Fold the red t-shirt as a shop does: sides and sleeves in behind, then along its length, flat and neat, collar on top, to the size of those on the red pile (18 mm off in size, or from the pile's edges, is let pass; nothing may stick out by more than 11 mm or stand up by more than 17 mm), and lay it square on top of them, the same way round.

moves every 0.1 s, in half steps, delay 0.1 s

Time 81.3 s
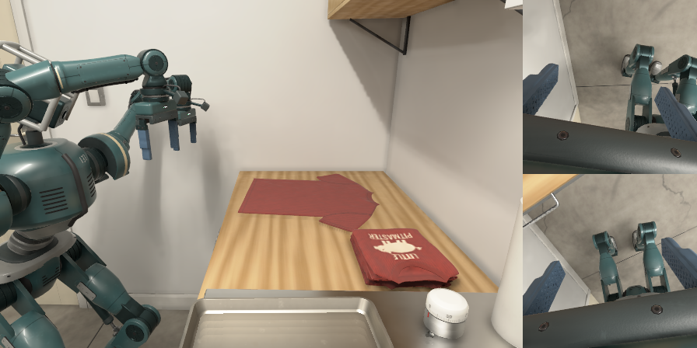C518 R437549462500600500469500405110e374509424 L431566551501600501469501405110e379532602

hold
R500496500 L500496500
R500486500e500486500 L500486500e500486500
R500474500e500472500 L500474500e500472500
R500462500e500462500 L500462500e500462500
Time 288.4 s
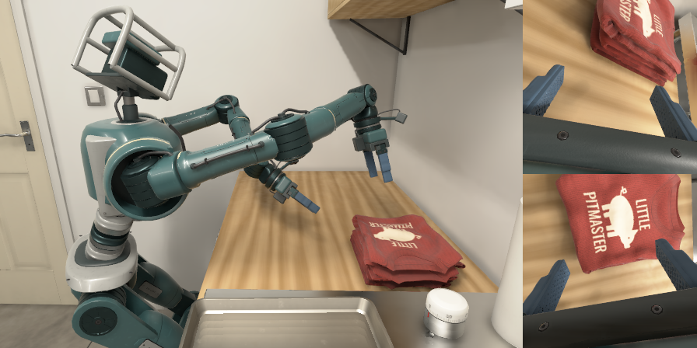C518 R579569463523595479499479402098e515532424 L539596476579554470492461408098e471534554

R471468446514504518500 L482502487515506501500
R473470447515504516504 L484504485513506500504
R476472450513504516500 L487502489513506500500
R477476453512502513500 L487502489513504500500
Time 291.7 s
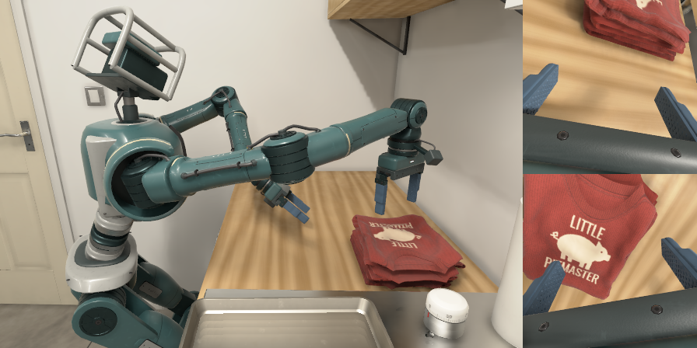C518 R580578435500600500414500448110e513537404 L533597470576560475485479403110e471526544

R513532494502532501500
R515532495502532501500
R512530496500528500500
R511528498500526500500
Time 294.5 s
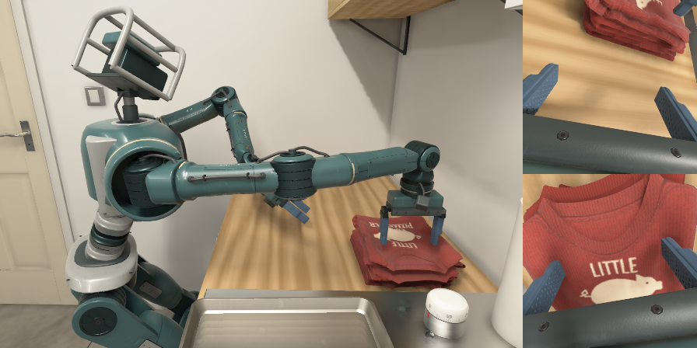C518 R588600432500600500400500504110e516548409 L533597470576560475485479403110e471526544

R500506500
R500506500
R500506500
R500506500
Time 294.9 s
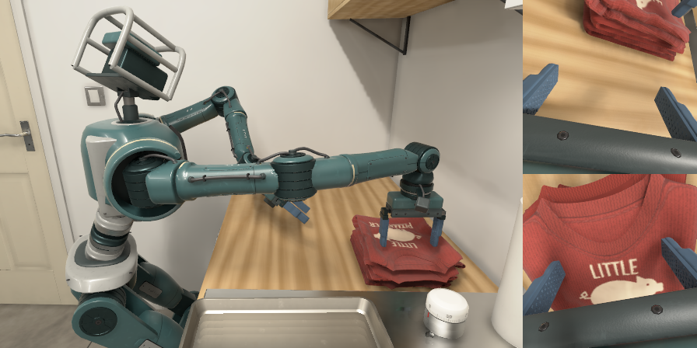C518 R588601432500600500400500504110e516548409 L533597470576560475485479403110e471526544

R500506500
R500506500
R500506500
R500506500
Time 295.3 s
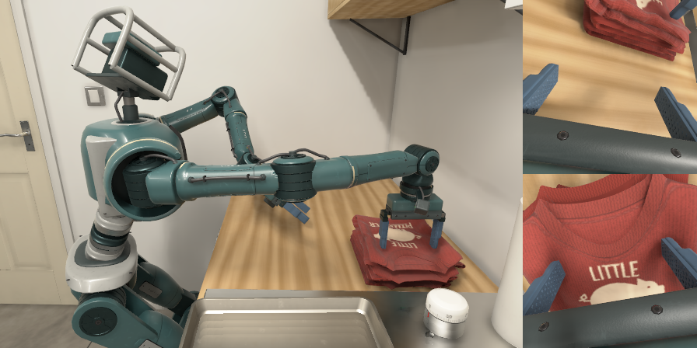C518 R588603432500600500400500504110e516549409 L533597470576560475485479403110e471526544

R500506500
R500506500
R500506500
R500506500
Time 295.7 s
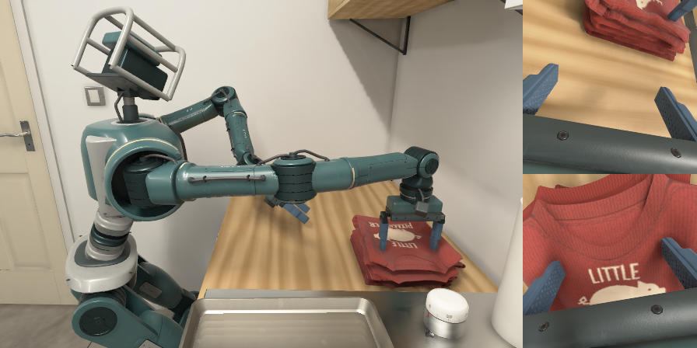C518 R588604432500600500400500504110e516549409 L533597470576560475485479403110e471526544

R500506500
R500506500
R500506500
R500506500
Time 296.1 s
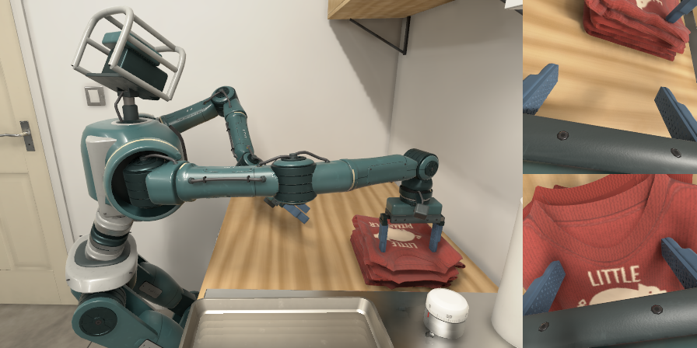C518 R588605432500600500400500504110e516550409 L533597470576560475485479403110e471526544

hold
hold
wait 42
R500502500
hold
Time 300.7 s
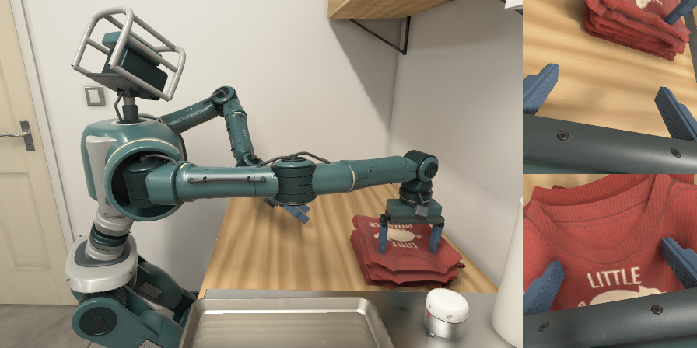C518 R588606432500600500400500504110e517550409 L533597470576560475485479403110e471526544

R500504500
hold
hold
R500502500
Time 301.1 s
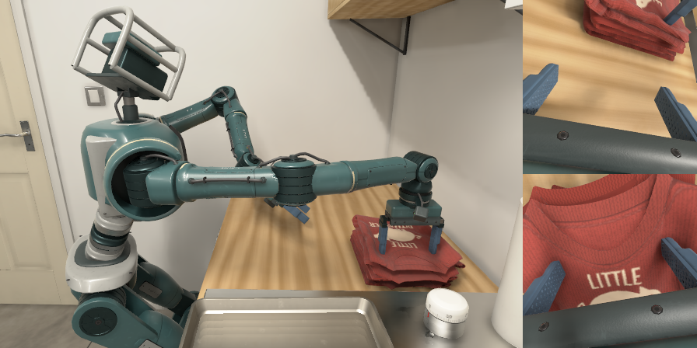C518 R588606432500600500400500503110e517550409 L533597470576560475485479403110e471526544

R500504500
hold
R500504500
R500500500
hold
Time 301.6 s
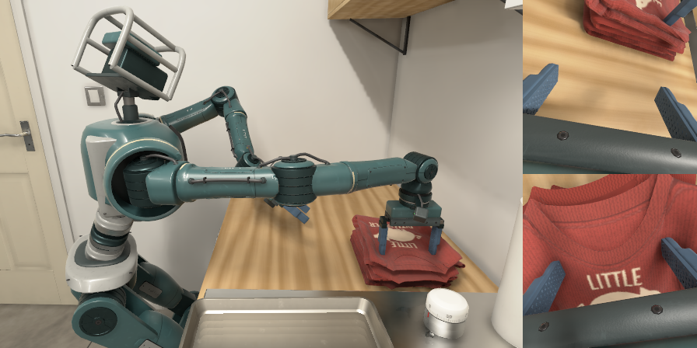C518 R588607432500600500400500503110e517551409 L533597470576560475485479403110e471526544

hold
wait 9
R497500503500502500500
R494500504500504500500
R493500506500504500500
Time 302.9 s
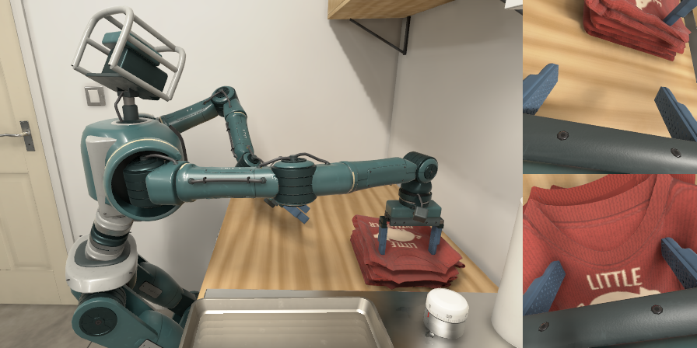C518 R588607432500600500400500504110e516550409 L533597470576560475485479403110e471526544

R493502506500504500500
R493502506500504500500
R493500506500504500500
R496500505500504500500
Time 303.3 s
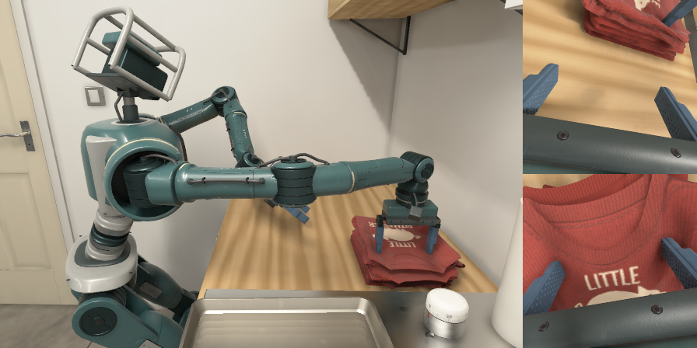C518 R587607434500600500400500507110e516550407 L533597470576560475485479403110e471526544

hold
hold
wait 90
R500502500
R500504500
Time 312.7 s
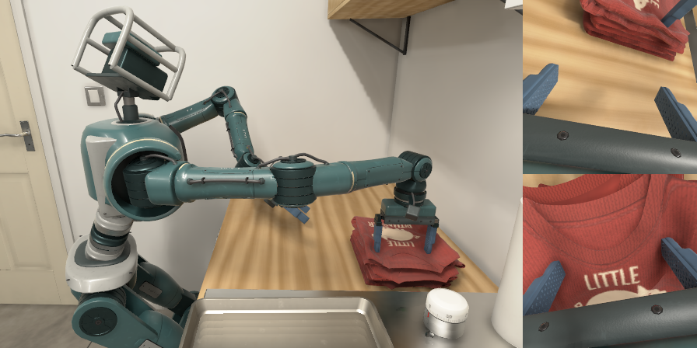C518 R586607434500600500400500509110e516550407 L533597470576560475485479403110e471526544

R500506500
R500508500
hold
R500506500
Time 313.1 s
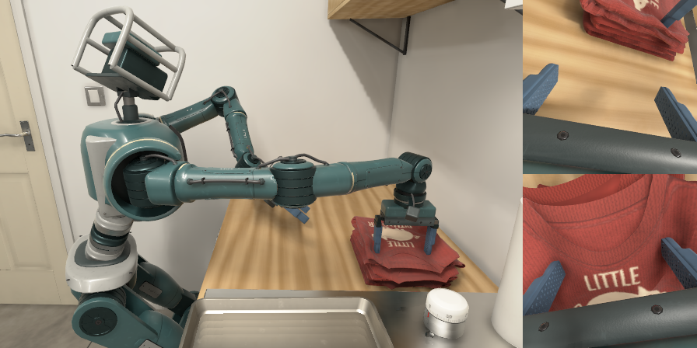C518 R586607434500600500400500509110e516550407 L533597470576560475485479403110e471526544

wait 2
R499508502
hold
R500506500
hold
R501508498
R501508496
R500508494
R500508494
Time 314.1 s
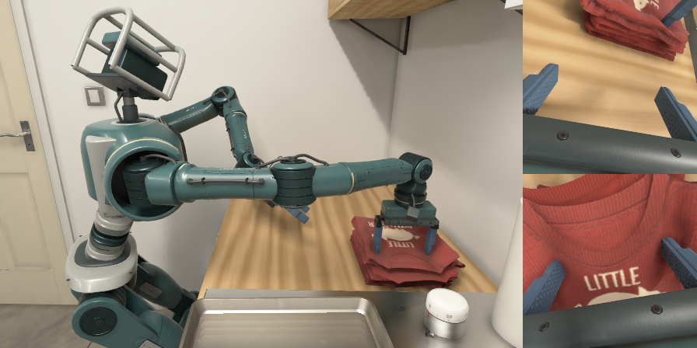C518 R586608434500600500400500509110e516551407 L533597470576560475485479403110e471526544

R501508492
R501508492
R500508489
hold
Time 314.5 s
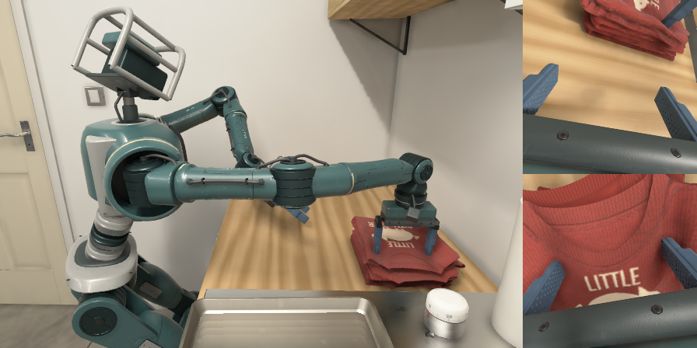C518 R586608433500600501400500509110e516551406 L533597470576560475485479403110e471526544

hold
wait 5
R501508492
R502508490
R502510490
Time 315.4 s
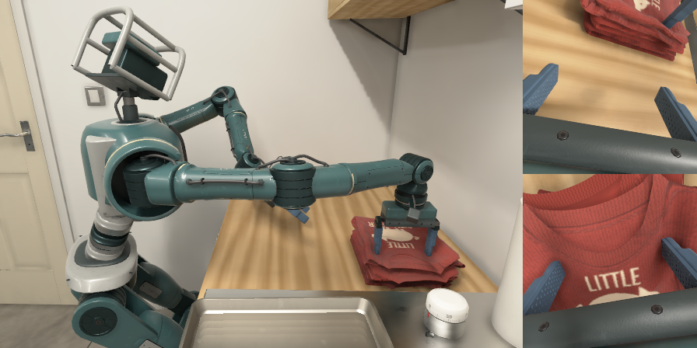C518 R586608433500600501400500509110e516551406 L533597470576560475485479403110e471526544

R502508490
R502508488
R502510488
R502508488
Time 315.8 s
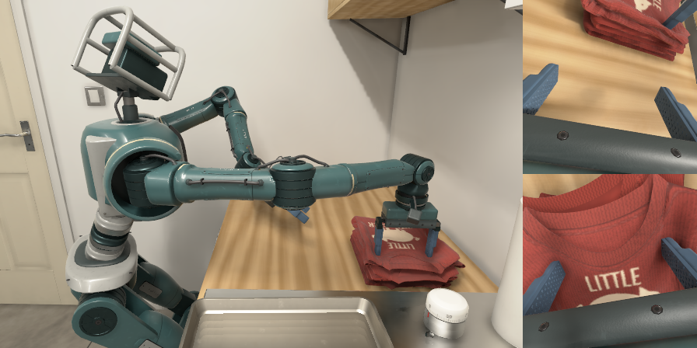C518 R586608432500600501400499509110e516551405 L533597470576560475485479403110e471526544

R502508488
R500508487
R500510489
R502508488
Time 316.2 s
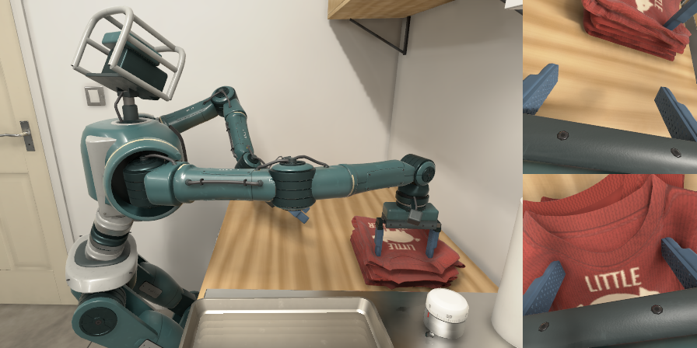C518 R586608431499600501400499509110e515551404 L533597470576560475485479403110e471526544

hold
R502510490
hold
hold
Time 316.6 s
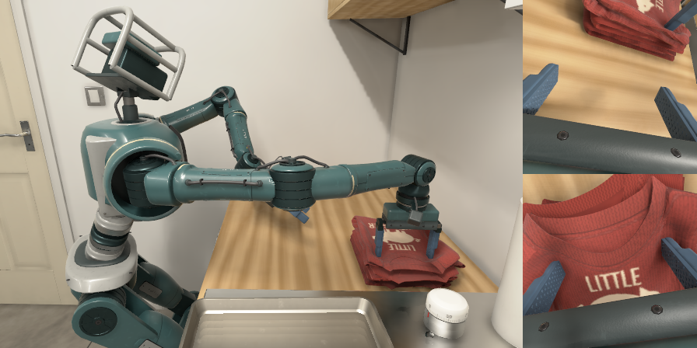C518 R586608430499600501400499509110e515551404 L533597470576560475485479403110e471526544

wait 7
R502508490
hold
R502508488
R502510488
R502508488
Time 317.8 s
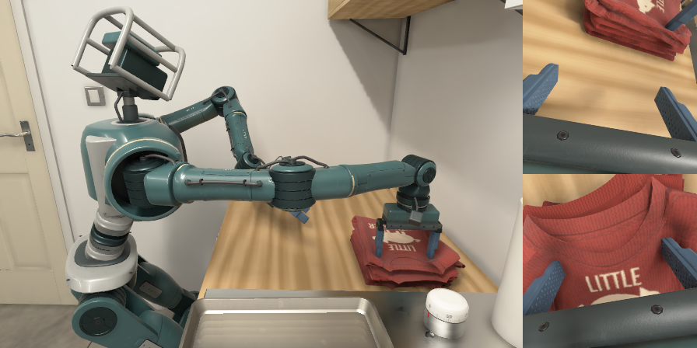C518 R586608430499600501400499509110e515551404 L533597470576560475485479403110e471526544

R502508488
R502510488
R502510488
R502508488
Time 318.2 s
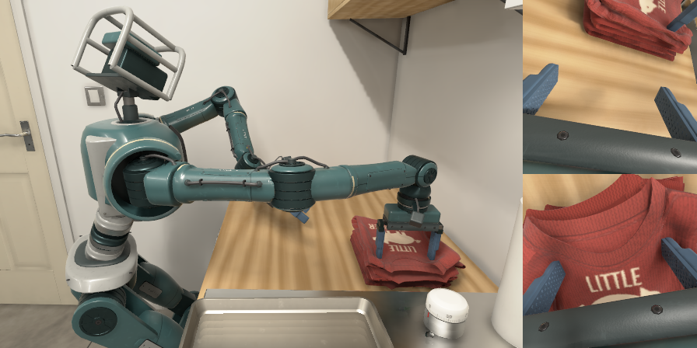C518 R586608429499600501400499509110e515551403 L533597470576560475485479403110e471526544

R500508487
R502510488
hold
hold
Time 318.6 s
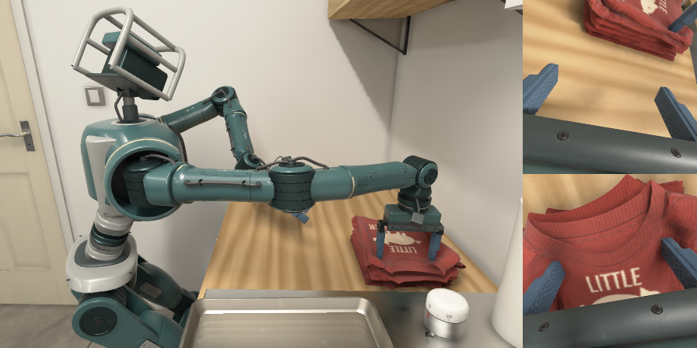C518 R586608428499600501400499509110e515551402 L533597470576560475485479403110e471526544

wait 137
R503508493
hold
R504508491
R502508488
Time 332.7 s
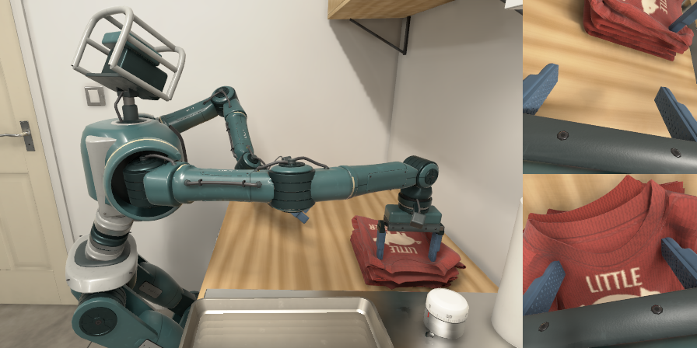C518 R586608427499600501400499509110e515551403 L533597470576560475485479403110e471526544

R502510488
R504508489
R505508487
R505510487
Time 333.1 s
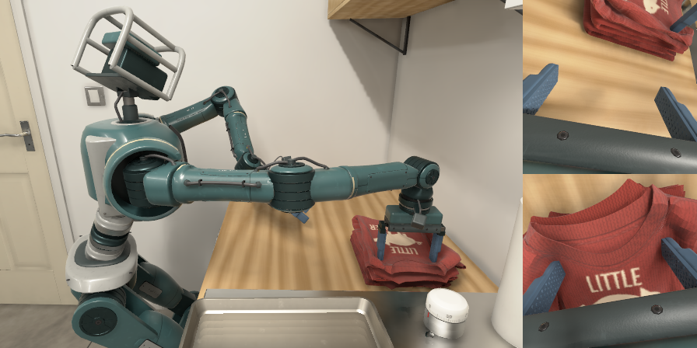C518 R586608426499600501400499509110e515551402 L533597470576560475485479403110e471526544

hold
R504508491
R504508491
R504510491
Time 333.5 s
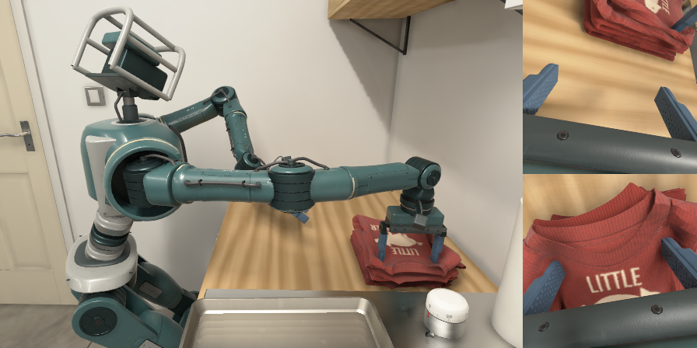C518 R586608426499600501400499509110e515551402 L533597470576560475485479403110e471526544

R504510491
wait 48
R503508493
R502506494
hold
R503506497
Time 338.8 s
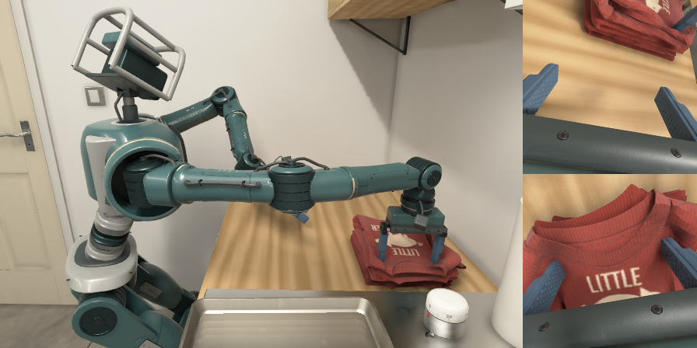C518 R586608425499600501400499509110e515551402 L533597470576560475485479403110e471526544

R503506499
R502504501
R502504501
R503504503
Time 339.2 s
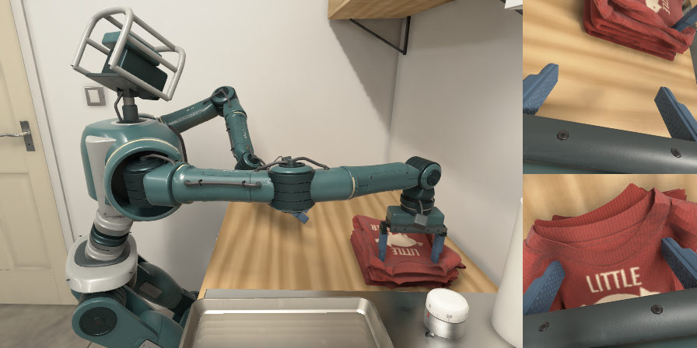C518 R586608426499600501400499509110e515551402 L533597470576560475485479403110e471526544

R503504503
R502504505
R502504505
R502504507
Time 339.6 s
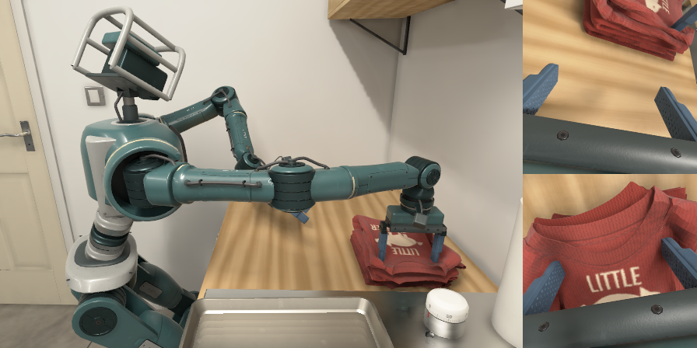C518 R586608426499600500400499509110e515551403 L533597470576560475485479403110e471526544

hold
hold
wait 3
R500500500500500500500
R501502503
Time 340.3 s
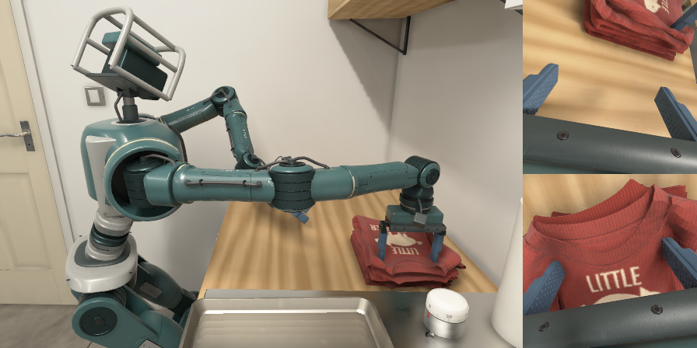C518 R586608426499600500400499508110e515551403 L533597470576560475485479403110e471526544

R502502505501500498500
hold
hold
R501500503
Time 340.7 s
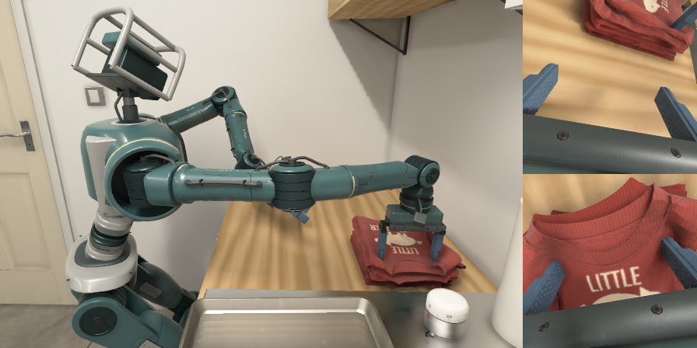C518 R586608427499600500400499508110e515551403 L533597470576560475485479403110e471526544

hold
R501500503
R501500503
R502500505
hold
R500502504
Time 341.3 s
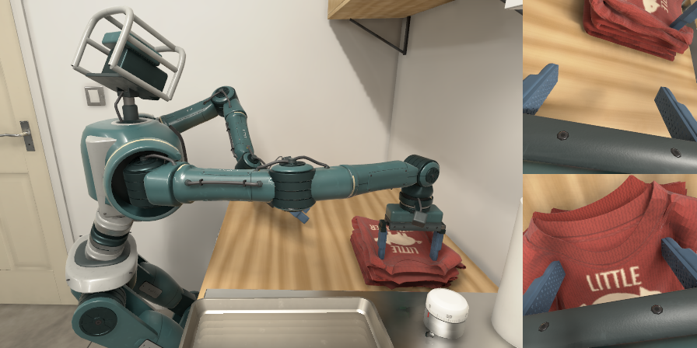C518 R587607427500600500400500508110e515550404 L533597470576560475485479403110e471526544

R500502504
R500500504
R500500504
R500500504
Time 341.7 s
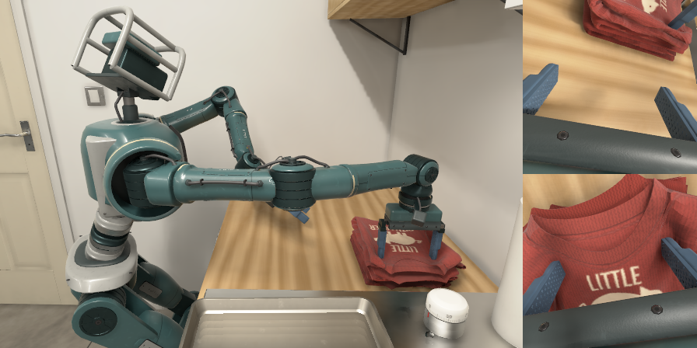C518 R587607428500600500400500508110e515551404 L533597470576560475485479403110e471526544

R500502504
hold
R501502503
hold
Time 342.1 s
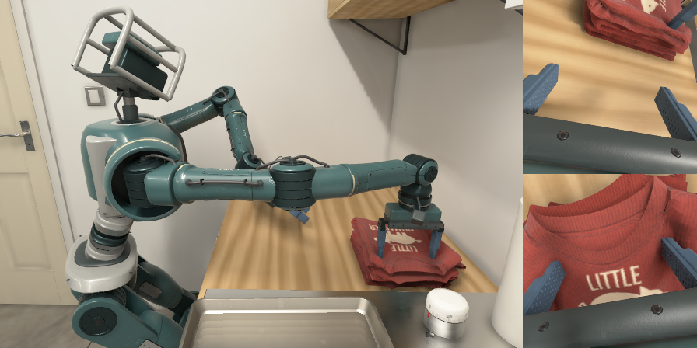C518 R587607429500600500400500508110e516551404 L533597470576560475485479403110e471526544

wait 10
R500500500
R500498500
R500496500
R500494500
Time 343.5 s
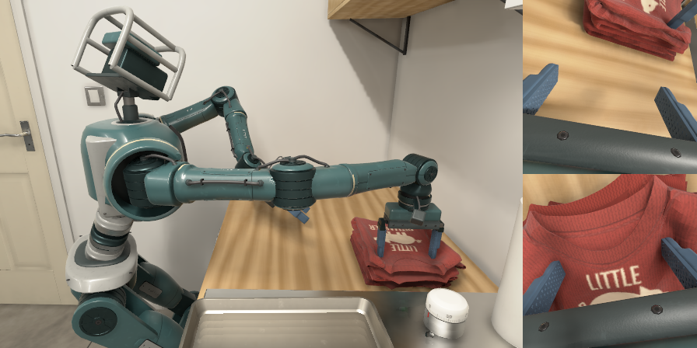C518 R587607429500600500400500508110e516550405 L533597470576560475485479403110e471526544

R500492500
R500492500
R500490500
R500488500
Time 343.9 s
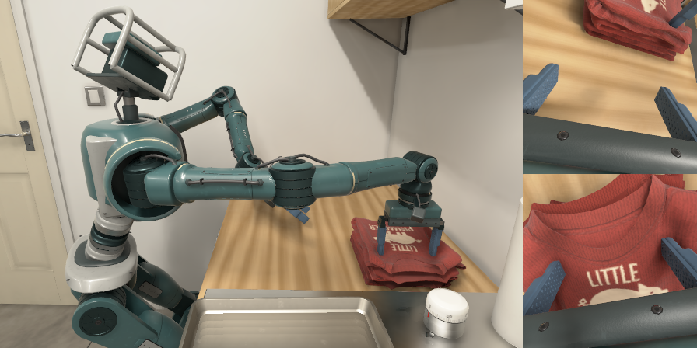C518 R587606429500600500400500508110e515550404 L533597470576560475485479403110e471526544

R500486500
R500484500
R498480499
R498478499
